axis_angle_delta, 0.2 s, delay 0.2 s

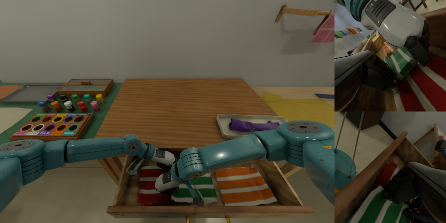R 329 -9 740, -1 -19 -98, 1 98 -19, 0, tips 14 35 124, 21 49 125, 5 50 125. L 420 -12 740, 0 -22 -98, 1 98 -22, 0, tips 16 -37 125, 22 -51 126, 5 -50 125. Base. Head 0 42. Camera 177 0 1306, 74 0 -67, 0 -100 0

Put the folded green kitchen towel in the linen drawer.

right position: -0.1 0.6 -0.8; thumb: 0.4 3.1 -1.4; index: -0.3 -2.0 -1.0; middle: 0.0 -1.0 -0.6
left position: 0.0 0.7 -0.8; thumb: 0.2 -3.3 -1.6; index: -0.4 2.2 -1.1; middle: 0.0 1.0 -0.5
